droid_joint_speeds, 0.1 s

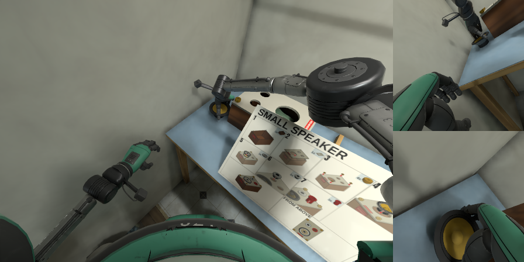R joints 87 13 -120 56 66 -54 88, 632 -123 34, -9 3 -100, 90 -43 -10, 96, tips -4 -13 119, 23 117 119, 4 116 124, -13 112 119, -29 121 88. L joints -31 35 -8 127 13 -23 10, 369 166 37, 39 -15 -91, -84 35 -41, 46, tips 15 -17 124, 21 -77 125, 4 -77 125, -13 -77 121, -27 -79 109. Torso joints 304. Base. Head 0 50. Camera 106 -10 573, 59 1 -81, 0 -100 -1

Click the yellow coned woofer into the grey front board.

[0.05, -0.02, -0.10, 0.25, -0.29, -0.08, 0.41, 0.00, 0.000, 0.000, 0.000, -0.002, -0.011, 0.003, 0.000, 0.000, 0.000, 0.000, 0.015, -0.001, 0.000, 0.000, 0.000, -0.01, 0.01, 0.01, 0.00, 0.00, 0.01, 0.00, 0.52, 0.000, 0.000, 0.000, 0.000, 0.000, 0.000, 0.000, 0.000, 0.000, 0.000, 0.000, 0.000, 0.000, 0.000, 0.000, 0.000, 0.000, 0.000, 0.00, 0.00, 0.00]
